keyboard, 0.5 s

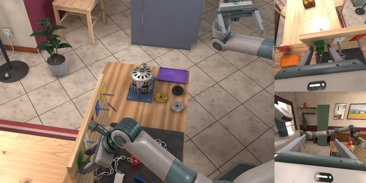R 408 664 936, -3 7 -100, -99 13 3, 128. L -179 910 513, -57 82 10, 17 0 99, 63. Base. Camera 1203, 0 73 68, 100 0 0

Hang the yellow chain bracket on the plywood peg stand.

L> d38 r38 s5
